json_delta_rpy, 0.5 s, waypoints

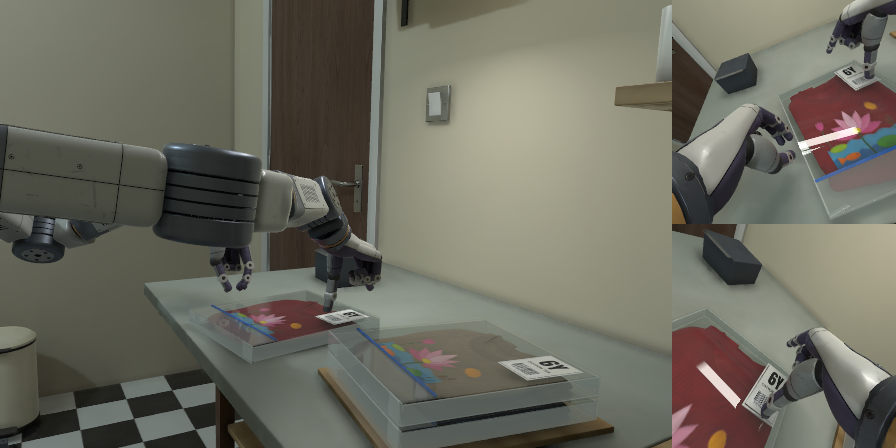R 741 -17 862, 11 12 -99, 94 32 15, 72, tips 16 -12 123, 15 106 124, 6 43 74, -10 40 66, -22 39 60. L 585 160 858, 5 -31 -95, -99 -15 0, 14, tips 15 -32 125, 24 -61 125, 6 -62 126, -10 -40 66, -21 -39 60. Base. Camera 245 -830 1118, 49 86 -13, 87 -49 3

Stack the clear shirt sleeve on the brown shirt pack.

{"right": {"position": {"x": -80.4, "y": -58.9, "z": 10.8}, "rotation": {"roll": 0.7, "pitch": 6.6, "yaw": -6.4}, "thumb": {"thumb_x": -0.8, "thumb_y": -0.6, "thumb_z": -0.2}, "index": {"index_x": 0.1, "index_y": 0.1, "index_z": -0.1}, "middle": {"middle_x": -0.1, "middle_y": -0.2, "middle_z": 0.8}, "ring": {"ring_x": 0.1, "ring_y": -0.1, "ring_z": 0.6}, "little": {"little_x": 0.7, "little_y": -0.3, "little_z": -0.1}}, "left": {"position": {"x": 0.0, "y": -0.2, "z": 0.5}, "thumb": {"thumb_x": -0.1, "thumb_y": 0.5, "thumb_z": 0.0}, "index": {"index_x": -0.1, "index_y": 0.6, "index_z": 0.0}, "ring": {"ring_x": -0.1, "ring_y": -0.1, "ring_z": -0.3}, "little": {"little_x": 0.6, "little_y": -0.1, "little_z": -0.5}}, "base": {"forward": 0.0, "left": 0.2, "turn_left": 0.0}}
